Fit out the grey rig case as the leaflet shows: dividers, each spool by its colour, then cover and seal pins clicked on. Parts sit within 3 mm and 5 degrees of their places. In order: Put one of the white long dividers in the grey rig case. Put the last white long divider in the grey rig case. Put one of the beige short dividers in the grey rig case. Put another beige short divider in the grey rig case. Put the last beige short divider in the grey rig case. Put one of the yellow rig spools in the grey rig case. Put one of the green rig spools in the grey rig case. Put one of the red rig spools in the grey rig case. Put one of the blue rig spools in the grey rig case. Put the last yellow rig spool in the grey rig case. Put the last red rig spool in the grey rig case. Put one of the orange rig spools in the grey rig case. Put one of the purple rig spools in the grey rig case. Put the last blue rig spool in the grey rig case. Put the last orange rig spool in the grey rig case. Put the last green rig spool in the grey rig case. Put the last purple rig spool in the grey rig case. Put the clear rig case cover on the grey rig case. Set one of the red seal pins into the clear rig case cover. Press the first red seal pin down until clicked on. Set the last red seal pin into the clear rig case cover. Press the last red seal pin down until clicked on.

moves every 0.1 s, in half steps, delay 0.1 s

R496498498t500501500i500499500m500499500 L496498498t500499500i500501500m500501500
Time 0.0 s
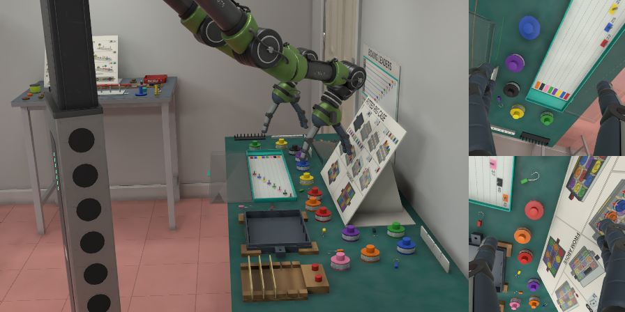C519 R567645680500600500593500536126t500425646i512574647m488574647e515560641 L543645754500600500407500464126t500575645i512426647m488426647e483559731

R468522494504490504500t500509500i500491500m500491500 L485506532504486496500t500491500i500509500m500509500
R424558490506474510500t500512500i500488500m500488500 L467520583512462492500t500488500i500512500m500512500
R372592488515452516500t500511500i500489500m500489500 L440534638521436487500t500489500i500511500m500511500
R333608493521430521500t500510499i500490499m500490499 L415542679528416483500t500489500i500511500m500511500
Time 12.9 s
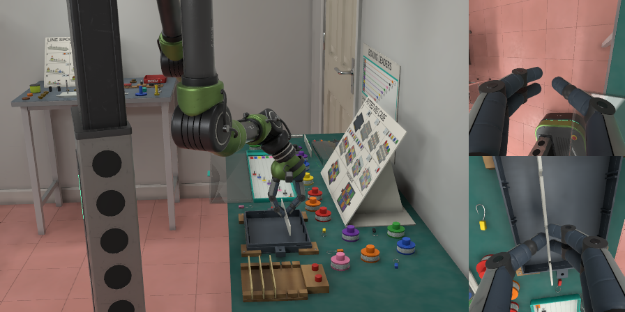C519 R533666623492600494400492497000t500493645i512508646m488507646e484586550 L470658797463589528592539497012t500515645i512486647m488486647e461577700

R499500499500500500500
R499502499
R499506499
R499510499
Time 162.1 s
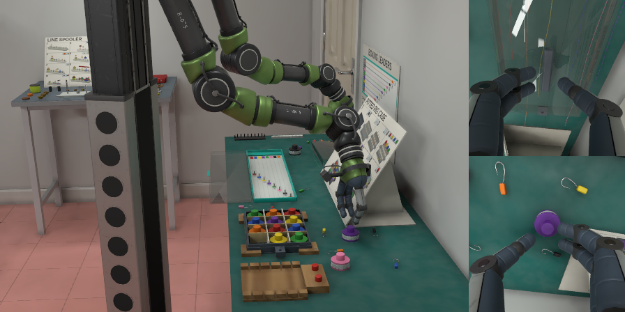C519 R574664610500600500472500596028t500477645i512522646m488522646e487581617 L594663778500600499600500507028t500523646i512478647m488478647e506583734

R499498499
hold
R499506499
R499522499 L499498499
R497534497
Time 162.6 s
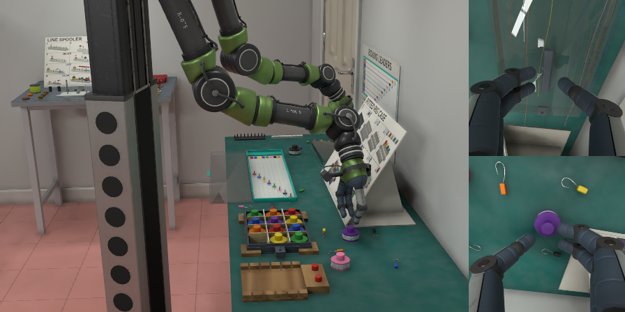C519 R574665610500600500472500596028t500477645i512522646m488522646e488581617 L594663778500600499600500507028t500523646i512478647m488478647e506583734

R497540497
R497534497t500504500i500496500m500496500
R499522499
Rt500504500i500496500m500496500
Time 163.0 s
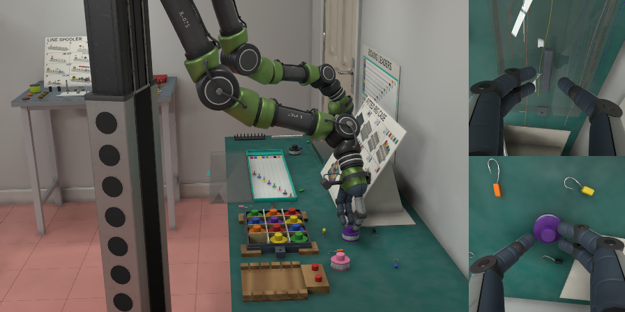C519 R574670610500600500472500596027t500477645i512522646m488522646e490580617 L594663778500600500600500507028t500523646i512478647m488478647e506583734

Rt500504500i500496500m500496500
Rt500504500i500496500m500496500
Rt500504500i500496500m500496500
Rt500504500i500496500m500496500
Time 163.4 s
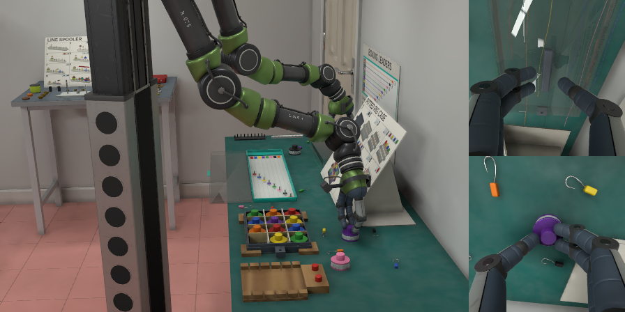C519 R574672610500600500472500596017t500482645i512517646m488517646e491580617 L594663778500600500600500507028t500523646i512478647m488478647e506583734

Rt500504500i500496500m500496500
Rt500499500i500501500m500496500
Rt500501500i500499500m500499500
Rt500506497i500495498m500496498
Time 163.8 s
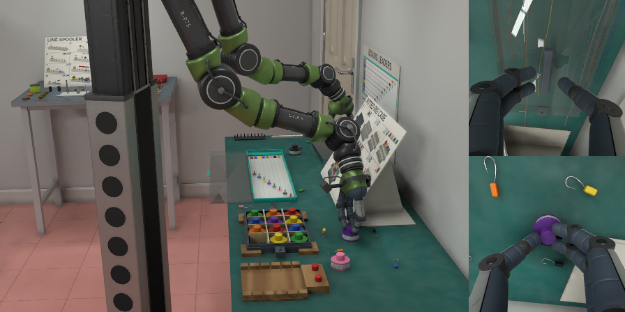C519 R574672610500600500472500596013t500484646i512515647m488513647e491580617 L594663778500600499600500507028t500523646i512478647m488478647e506583734

Rt500512495i500491497m500493497
hold
hold
Rt500509497
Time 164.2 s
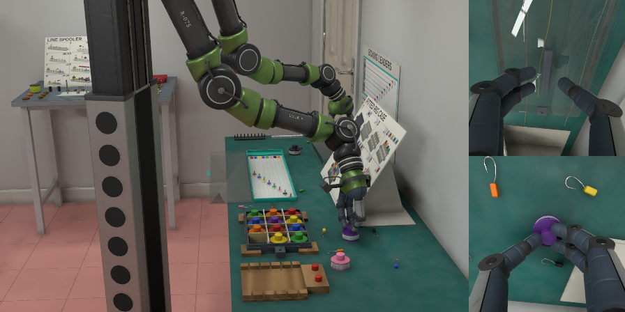C519 R574672610500600500472500596010t500486644i512514646m488512646e491580617 L594663778500600500600500507028t500523646i512478647m488478647e506583734

hold
R490490498500502500500
R476474494500504500500
R447454491500508500500
R410440483500512500500
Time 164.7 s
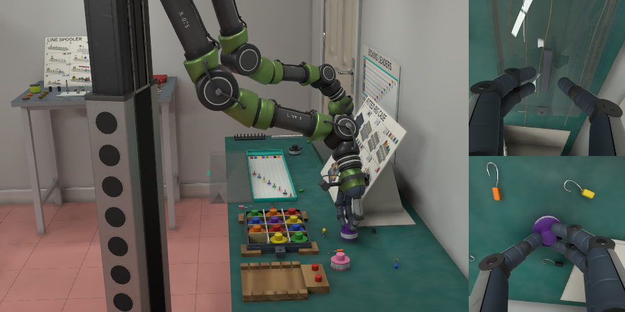C519 R573670609500600500473500596010t500486645i512514646m488512646e489580617 L595663778500600499600500507028t500523646i512478647m488478647e506583734

R374436478500514500500i500491497m500492497
R347436472500518500500t500511496i500490496m500491497
R335446470500520500500t500512495i500489496m500490496
R328460468500522500500t500513495i500488496
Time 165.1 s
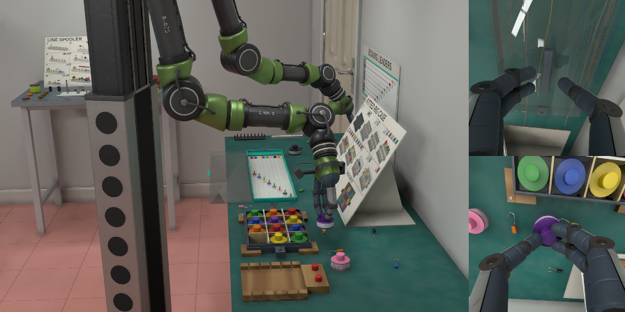C519 R554660606501600500481500598009t500487645i512514646m488512646e469585615 L594663778500600499600500507028t500523646i512478647m488478647e506583734

R328480468501520501500
R332500470501520501500i500488495
R350516475500518503500
R378524480499516501500
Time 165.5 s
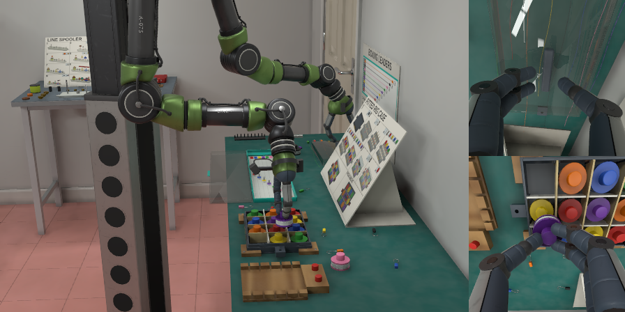C519 R527657601501600500492500600009t500487645i512514647m488512646e444586612 L594663778500600499600500507028t500523646i512478647m488478647e506582734

R416522486
R452514491500506500500
hold
hold
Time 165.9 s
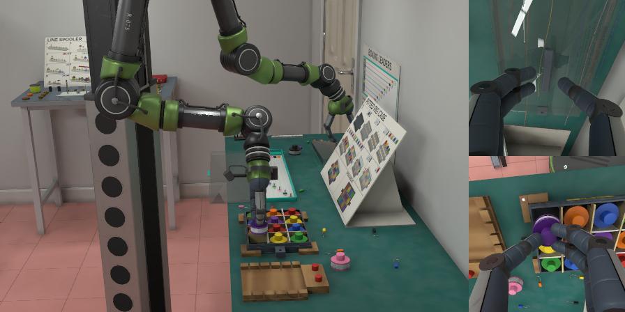C519 R514660599500600500498500600009t500487645i512514646m488512646e431583612 L594663778500600500600500507028t500523646i512478647m488478647e506582734

hold
hold
R497508497503500500500
R496516496506500500500
R499520496
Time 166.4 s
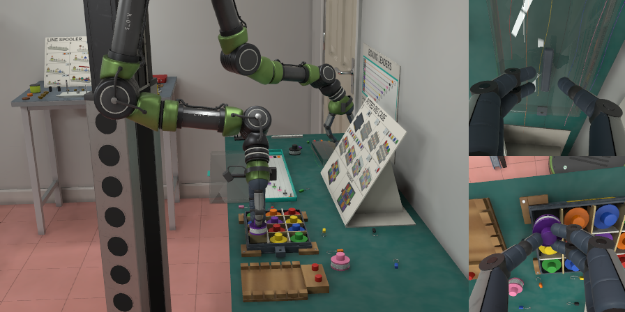C519 R514660599500600500498500600009t500487645i512514646m488512646e430583612 L594663778500600500600500507028t500523646i512478647m488478647e506582734

R497522497506500500500
R499526499
R497532500
R497534500
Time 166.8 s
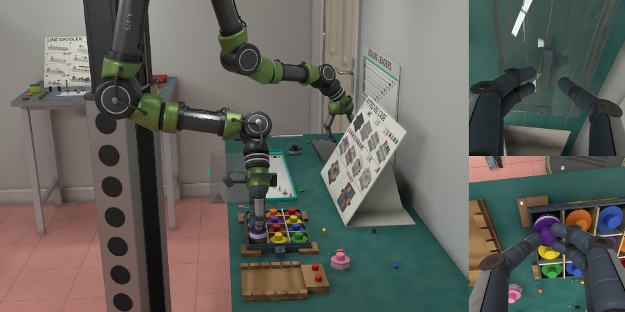C519 R514664598500600503498497600009t500487645i512514646m488512646e431583613 L594663778500600500600500507028t500523646i512478647m488478647e506582734

R497534500t500509497i500491497m500492497
R499524499t500503499i500497499m500497499
Rt500499500i500501500m500501500
Rt500498500i500502500m500502500
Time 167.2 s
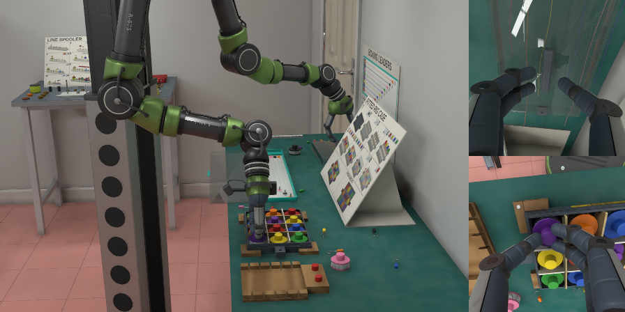C519 R514669599500600504498496600010t500486645i512514647m488512646e432583613 L594663778500600500600500507028t500523646i512478647m488478647e506582734

Rt500497500i500503500m500504500
R497500500i500503500
hold
Rt500499500m500502500
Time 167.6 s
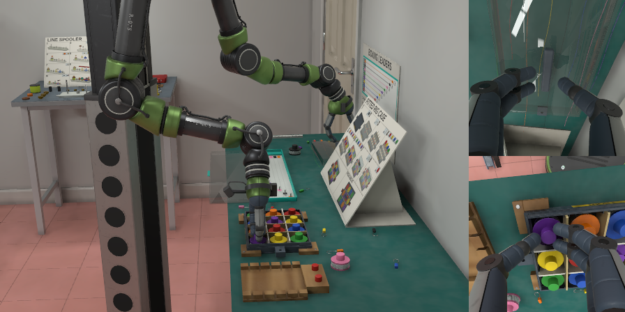C519 R514670598500600503498496600016t500483645i512517647m488515646e433583613 L594663778500600500600500507028t500523646i512478647m488478647e506582734

R497498500t500498500m500502500
R499488499
R499480499
R499480499
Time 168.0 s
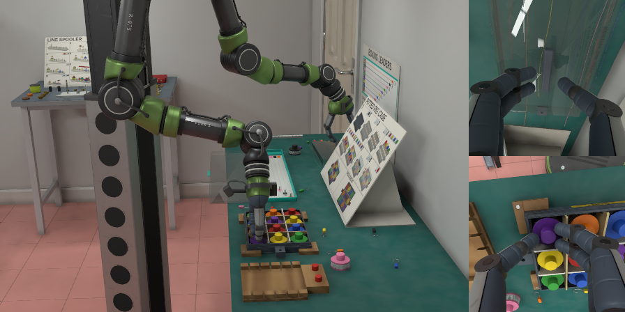C519 R514669599500600503498497600020t500481645i512518647m488518646e433583613 L594663778500600500600500507028t500523646i512478647m488478647e506582734

hold
hold
hold
hold
R499484490500510500500t500498500i500501499m500502500 L499514501
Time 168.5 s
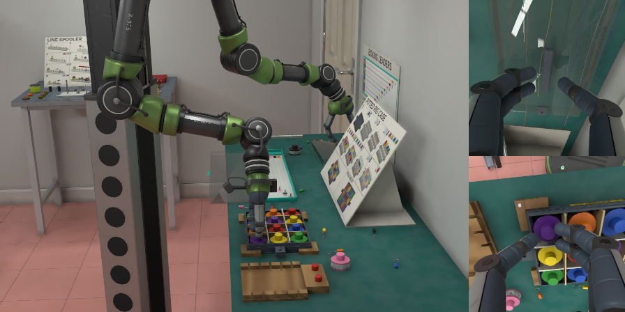C519 R514667598500600504498496600020t500481645i512518647m488518646e432583613 L594663778500600500600500507028t500523646i512478647m488478647e506582734

R500470479501522499500i500501499 L500528503501500499500
R500462460502542496500i500501500m500501500 L500538503
R497466449503560495500 L499538501t500495500i500505500m500504500
R495474443505574493500 L499528501i500506500m500505500
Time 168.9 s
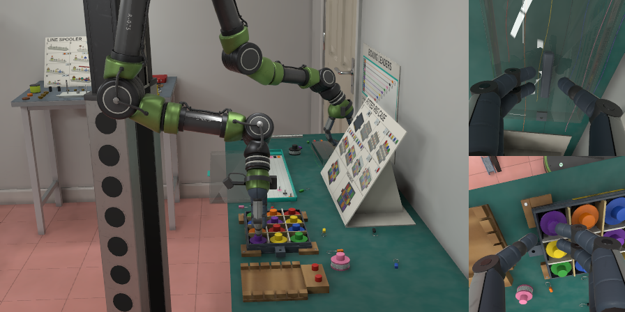C519 R514663595501600504511496599023t500479645i512519646m488519646e432583614 L595668778500600500600500507028t500523646i512478647m488478647e507582735

R492478443505582490500 Lt500494500
R486484445505584490500 Lt500494500i500506500m500505500
R483486448505584488500 Lt500494500i500506500m500505500
R482490452505584488500 L497500497t500494500i500506500m500505500
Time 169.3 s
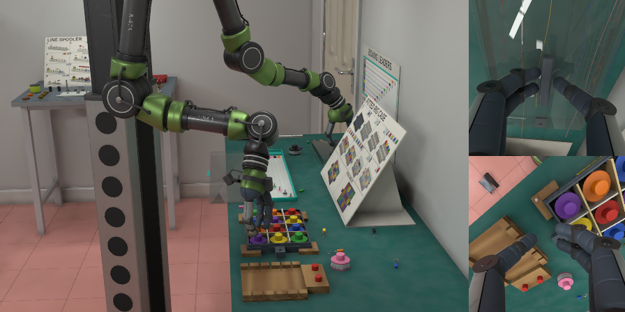C519 R513660586509599505553491585023t500479645i512519647m488519646e435584618 L595671779500600500600500507015t500516646i512484647m488483647e509582736

R482490455504584486500 L497498497t500494500i500501500m500505500
R482492455505584488500 L497486497t500494498i500506498m500504499
R481492458505584488500 L495474497500502500500t500483491i500515493m500512494
R481492458505586488500 L481458493500512500500t500473483i500524488m500521489
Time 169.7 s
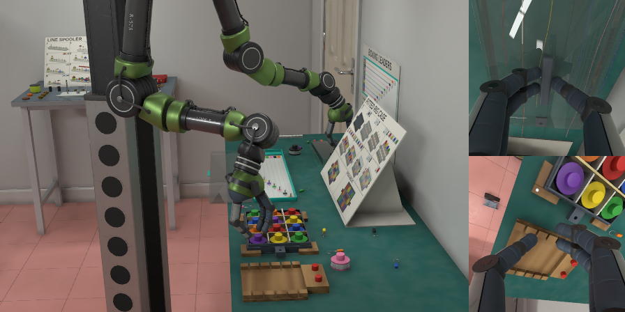C519 R511658579518598502584484552023t500479645i512519647m488519646e438584621 L594670778500600500600500507010t500513646i512486647m488486647e508582736

R480492456504586486500 L461446486500524500500t500471482i500526487m500524488
R480494456505584485500 L428430476503542500500
R480494456505584485500 L400418463503558500500
R480494456507584486500 L378406456504572499500
